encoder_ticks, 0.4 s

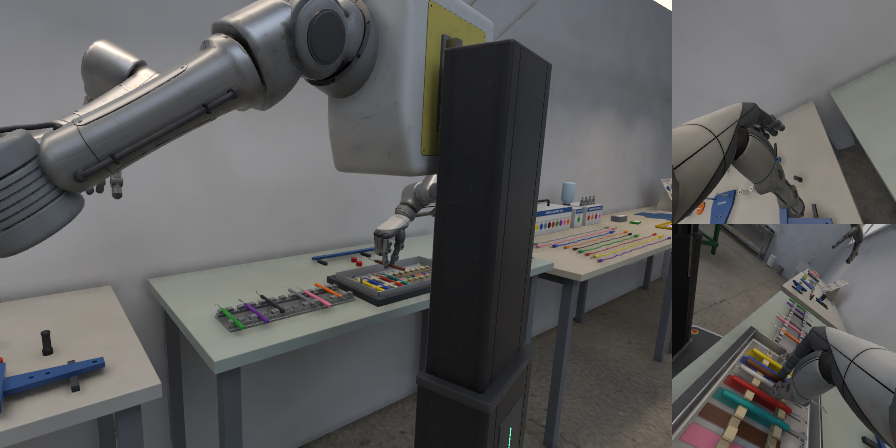R joints 46 90 -118 127 50 7 -17, 294 -350 925, 0 9 -100, 26 96 8, 0, tips 17 39 134, 17 61 136, 7 47 73, -11 45 64. L joints 13 57 -11 143 41 -95 51, 501 336 1174, 0 0 -100, -100 0 0, 104, tips 9 10 133, 25 -112 135, 6 -113 135, -11 -113 131. Torso joints 920. Base. Camera -341 658 1261, 63 -75 -18, -77 -64 2
2577,3072,709,3497,2622,2123,1850,0,17,39,134,17,61,136,7,47,73,-11,45,64,2195,2701,1921,3676,2513,971,2625,104,9,10,133,25,-112,135,6,-113,135,-11,-113,131,920,0,0,2048

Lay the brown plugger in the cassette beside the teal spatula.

2619,3060,576,3374,2467,2266,1978,0,17,46,132,18,54,134,7,47,73,-11,44,65,2197,2703,1924,3677,2518,969,2626,104,9,10,133,25,-112,135,6,-113,135,-11,-113,131,918,0,0,2048
